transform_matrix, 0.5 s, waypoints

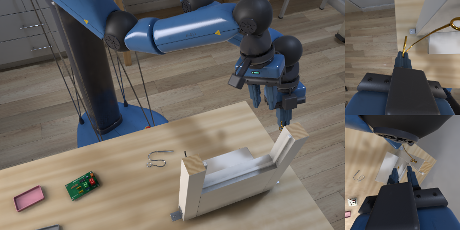R 691 58 320, 33 13 -93, 89 28 36, 26. L 731 158 181, 34 -4 -94, -59 -79 -18, 4. Base. Camera 857 -413 832, -44 43 -79, 69 72 1
right matrix: -0.307 0.891 0.333 0.691 0.951 0.279 0.130 0.058 0.023 0.357 -0.934 0.320; gripper: 0.026
left matrix: 0.734 -0.586 0.343 0.731 -0.612 -0.790 -0.041 0.158 0.295 -0.180 -0.938 0.181; gripper: 0.004
base: 0.000 0.000 0.000

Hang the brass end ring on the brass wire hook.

right matrix: -0.306 0.894 0.328 0.662 0.952 0.279 0.127 0.034 0.022 0.351 -0.936 0.334
left matrix: 0.717 -0.608 0.341 0.713 -0.629 -0.775 -0.059 0.100 0.300 -0.172 -0.938 0.124; gripper: 0.000
